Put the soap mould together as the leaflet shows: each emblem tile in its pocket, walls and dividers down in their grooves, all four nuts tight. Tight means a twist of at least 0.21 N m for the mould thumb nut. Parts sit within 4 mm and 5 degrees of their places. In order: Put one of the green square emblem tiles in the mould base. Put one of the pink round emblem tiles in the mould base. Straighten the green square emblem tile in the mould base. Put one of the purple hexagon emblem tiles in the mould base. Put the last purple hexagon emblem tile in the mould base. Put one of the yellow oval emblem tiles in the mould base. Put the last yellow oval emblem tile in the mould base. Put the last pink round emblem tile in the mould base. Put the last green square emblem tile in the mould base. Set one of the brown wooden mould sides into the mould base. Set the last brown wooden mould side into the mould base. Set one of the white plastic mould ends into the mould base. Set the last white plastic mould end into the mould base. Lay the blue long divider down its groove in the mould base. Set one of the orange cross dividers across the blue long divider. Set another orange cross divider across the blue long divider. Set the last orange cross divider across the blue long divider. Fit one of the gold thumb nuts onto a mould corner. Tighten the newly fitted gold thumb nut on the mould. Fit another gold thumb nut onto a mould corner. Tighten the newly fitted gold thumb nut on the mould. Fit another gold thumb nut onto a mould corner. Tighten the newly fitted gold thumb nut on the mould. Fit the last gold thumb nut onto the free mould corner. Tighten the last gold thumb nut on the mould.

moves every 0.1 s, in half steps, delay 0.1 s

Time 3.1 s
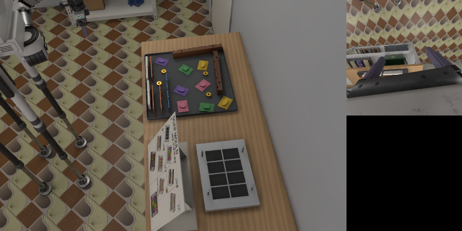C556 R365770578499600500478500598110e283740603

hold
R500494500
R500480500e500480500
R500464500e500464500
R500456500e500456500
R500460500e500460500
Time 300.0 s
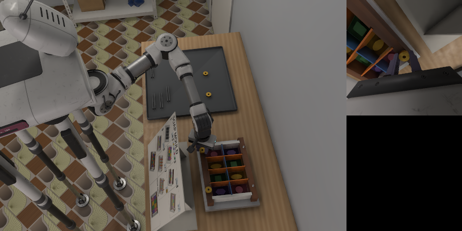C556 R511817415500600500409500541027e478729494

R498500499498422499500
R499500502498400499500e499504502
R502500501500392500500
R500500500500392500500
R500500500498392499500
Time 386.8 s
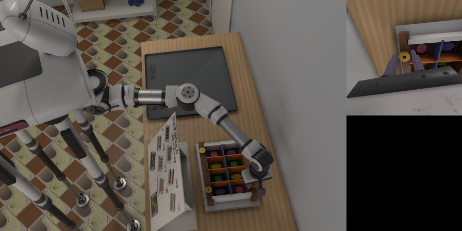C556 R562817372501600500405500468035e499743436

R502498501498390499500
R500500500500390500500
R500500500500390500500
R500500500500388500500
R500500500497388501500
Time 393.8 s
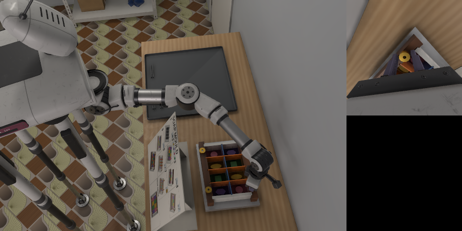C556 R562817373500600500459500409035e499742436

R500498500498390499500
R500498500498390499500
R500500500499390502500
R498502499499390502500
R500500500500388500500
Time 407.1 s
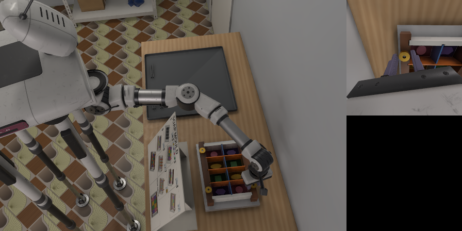C556 R562818373501600500409501459035e499743436

R500500500498394499500
R500500500498394499500
R502500501499394502500
R501500498499394502500
R500500500500394500500
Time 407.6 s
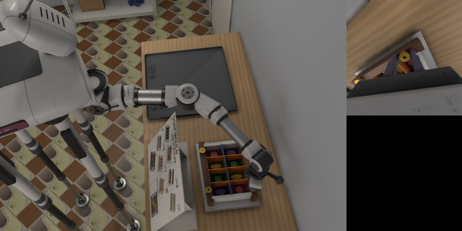C556 R562818373500600500484501401035e499742435

R500498500498394499500
R500498500498394499500
R500500500500398500484e498486493
R498502499499412502500
R500500500500432500500
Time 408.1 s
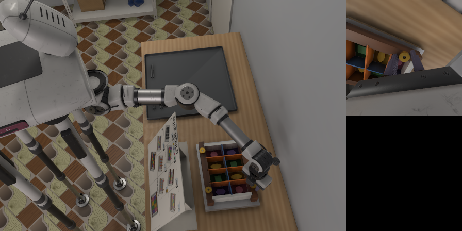C556 R562818373500600501571500430035e499740434

R500500500500462500500
R500500500500486500500
R500500500
hold
R500500500500502500491
hold
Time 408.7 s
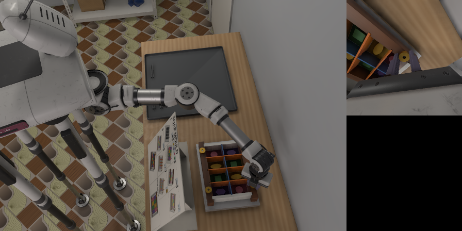C556 R562818373500600501586500450026e499739434

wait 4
R500502500
hold
hold
R500502500500526500500
R500502500500554500500
R500502500500580500500
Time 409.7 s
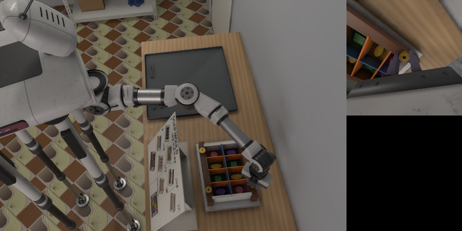C556 R562818373500600501579500438026e499739434

R500502500500596500500
R500502500500602500500
R500502500503604499500
R500502500503606499500
R500502500500606500500
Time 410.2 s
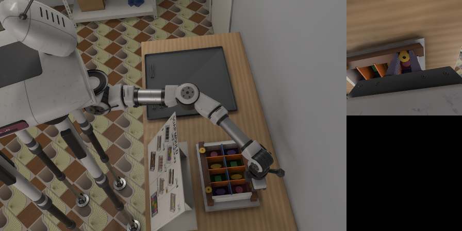C556 R562818372501600500501500400026e499740435

R499502502502606501500
R499502502502604501500
R499502502502604501500
R499502502503606499500
R501502503501606498500
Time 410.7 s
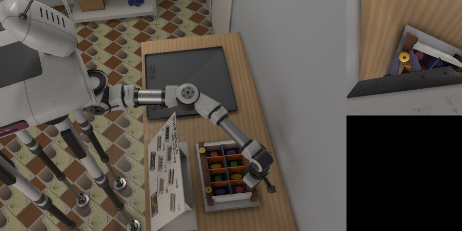C556 R562818372501600499417500444026e499742436

R502502501500602500500
R502502501502588501500
R502502501503574499500
R501502503501566498500
R501502503501562498500
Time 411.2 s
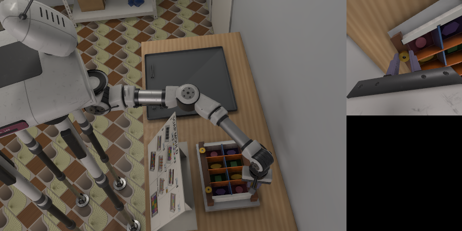C556 R562818372500600499403500523026e499744436

R502502501500558500500
R500502500500558500500
R500502500501558498500
R500502500503558499500
R500502500502560501500
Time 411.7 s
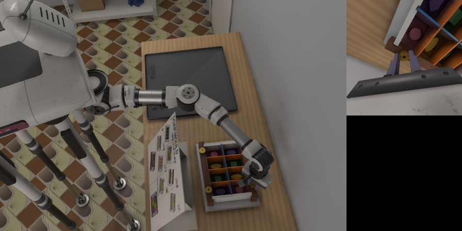C556 R562818373500600499425501566025e499744436

R500502500500560500500
R500502500500560500500
R500502500500558500500
R500500500500480500500
hold
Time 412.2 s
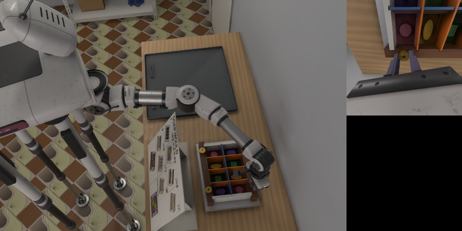C556 R562818373499600499468501595025e499745436

hold
hold
hold
R500500500500498500514
R500500500500498500510
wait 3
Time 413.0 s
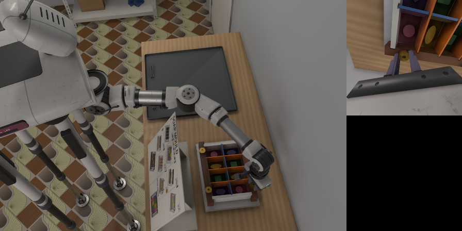C556 R562818373499600499453500588025e499745436

hold
R500498500
R500496500
R500486500
R499470502
R494452504
